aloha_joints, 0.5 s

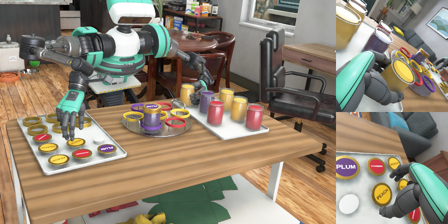R joints 137 72 -121 90 64 -74 71, 605 -507 61, 0 -1 -100, 64 -77 1, 72, tips 15 3 124, 24 90 125, 6 90 125, -10 40 66, -21 39 59. L joints 23 64 -20 122 115 -25 26, 499 98 57, -9 -97 -24, -100 10 0, 59, tips 16 -9 125, 21 -83 126, 4 -84 125, -12 -83 121, -28 -78 109. Torso joints 119. Base. Camera 1612 -965 580, -71 60 -37, 63 77 6
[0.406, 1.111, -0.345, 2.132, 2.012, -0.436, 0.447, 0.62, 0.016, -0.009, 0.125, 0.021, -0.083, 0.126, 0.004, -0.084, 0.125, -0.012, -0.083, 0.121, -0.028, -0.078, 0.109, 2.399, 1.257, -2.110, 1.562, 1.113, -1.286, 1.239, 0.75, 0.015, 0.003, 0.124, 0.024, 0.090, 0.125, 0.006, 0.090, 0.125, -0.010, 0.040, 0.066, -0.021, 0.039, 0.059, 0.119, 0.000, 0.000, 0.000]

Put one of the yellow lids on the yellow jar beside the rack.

[0.404, 1.107, -0.346, 2.128, 2.014, -0.439, 0.443, 0.46, 0.018, -0.050, 0.115, 0.020, -0.060, 0.122, 0.005, -0.070, 0.123, -0.012, -0.079, 0.121, -0.027, -0.078, 0.109, 2.362, 1.256, -2.148, 1.568, 1.091, -1.227, 1.285, 0.75, 0.015, 0.003, 0.124, 0.024, 0.089, 0.125, 0.006, 0.089, 0.125, -0.010, 0.040, 0.066, -0.021, 0.039, 0.059, 0.120, 0.000, 0.000, 0.000]
